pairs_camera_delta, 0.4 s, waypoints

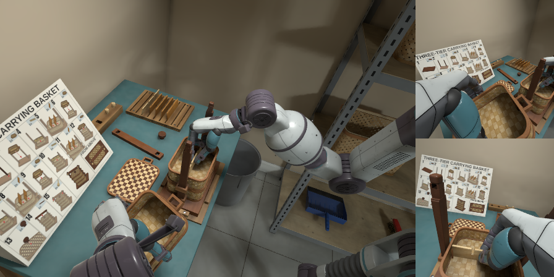R -38 57 888, -34 84 42, -85 -47 24, 0, tips 21 49 153, 24 69 155, 9 56 78. L -147 192 611, 19 41 89, 73 55 -41, 119, tips 23 25 147, 30 -116 154, 5 -115 154. Base. Camera 795, 15 -71 -69

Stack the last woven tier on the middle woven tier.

R: position x=+0 y=+1 z=+1 rotation rx=-0.1 ry=+0.1 rz=+0.1 grip=+1 thumb thumb_x=+1 thumb_y=+9 thumb_z=-3 index index_x=+1 index_y=-9 index_z=-3 middle middle_x=+0 middle_y=-1 middle_z=+1 | L: position x=-1 y=-1 z=-1 grip=-14 thumb thumb_x=-2 thumb_y=-5 thumb_z=+2 index index_x=+0 index_y=+4 index_z=+0 middle middle_x=+0 middle_y=+10 middle_z=-1 | base forward=+0 left=+0 turn_left=+0.0
